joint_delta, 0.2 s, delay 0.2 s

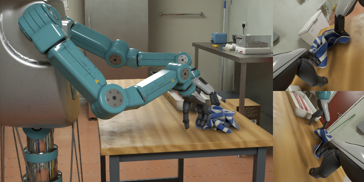R joints 40 12 -32 83 27 -73 2, 559 -99 25, -3 -2 -100, 87 49 -4, 50, tips 15 14 124, 21 79 125, 4 79 125. L joints 61 0 -35 39 39 -57 -17, 649 69 25, -3 2 -100, -81 58 4, 49, tips 15 -15 125, 21 -79 125, 4 -79 126. Torso joints 373. Base. Camera 176 -1413 437, 13 97 -21, 99 -13 -1

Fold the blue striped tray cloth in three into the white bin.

R510499479473505526509500t500500500i500500500m500500500 L507485501459503525486500t500500500i500500500m500500500 B500500500
